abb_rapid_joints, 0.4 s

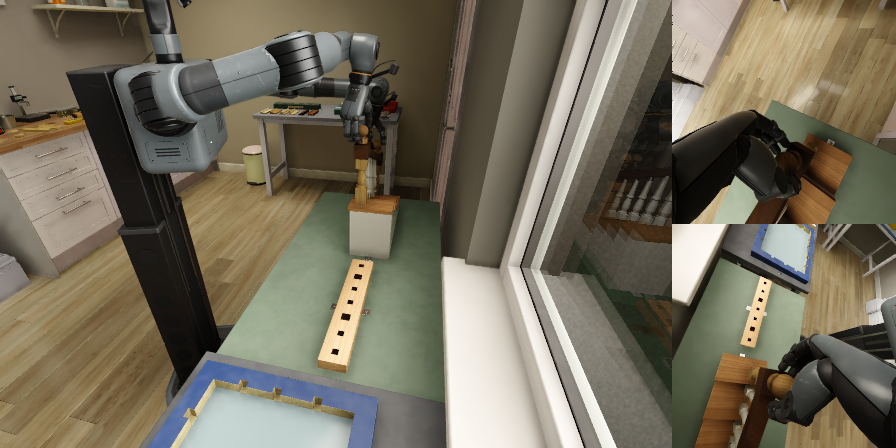R joints 100 34 -76 88 112 -97 -153, 548 47 433, 27 39 -88, -63 -62 -47, 46, tips 17 16 124, 26 78 124, 6 78 125, -13 40 67. L joints 63 56 -57 62 80 -97 151, 663 395 284, 29 -38 -88, 64 -61 47, 45, tips 17 -16 124, 26 -77 125, 6 -77 124, -13 -40 66. Torso joints 755. Base. Camera 391 -958 703, 6 86 -50, 100 -8 -2
T_ROB_R: MoveAbsJ [99.7,34.4,-75.7,88.0,112.1,-96.8,-152.9], vmax, fine, tool0;
T_ROB_R: g_MoveTo 45.7;
T_ROB_R: Set_thumb [16.5,15.5,123.6];
T_ROB_R: Set_index [26.4,77.6,124.1];
T_ROB_R: Set_middle [5.6,77.7,124.8];
T_ROB_R: Set_ring [-13.1,40.3,66.7];
T_ROB_L: MoveAbsJ [62.7,55.8,-57.2,61.7,80.0,-97.1,150.7], vmax, fine, tool0;
T_ROB_L: g_MoveTo 44.8;
T_ROB_L: Set_thumb [17.2,-16.0,123.5];
T_ROB_L: Set_index [26.3,-77.4,124.5];
T_ROB_L: Set_middle [5.6,-77.3,124.4];
T_ROB_L: Set_ring [-13.1,-40.1,66.2];
Set_torso [755.5];
Set_base [0.0,0.0,0.0];

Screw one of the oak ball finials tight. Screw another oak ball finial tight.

T_ROB_R: MoveAbsJ [99.7,34.7,-75.7,88.7,111.9,-96.3,-151.5], vmax, fine, tool0;
T_ROB_R: g_MoveTo 35.9;
T_ROB_R: Set_thumb [16.5,20.5,123.6];
T_ROB_R: Set_index [26.4,73.7,125.1];
T_ROB_R: Set_middle [5.6,72.7,124.8];
T_ROB_R: Set_ring [-13.2,40.3,66.8];
T_ROB_L: MoveAbsJ [63.6,54.5,-57.6,59.4,79.9,-97.5,149.2], vmax, fine, tool0;
T_ROB_L: g_MoveTo 34.7;
T_ROB_L: Set_thumb [17.2,-21.0,123.5];
T_ROB_L: Set_index [26.3,-72.4,124.5];
T_ROB_L: Set_middle [5.6,-72.3,124.4];
T_ROB_L: Set_ring [-13.4,-40.9,65.5];
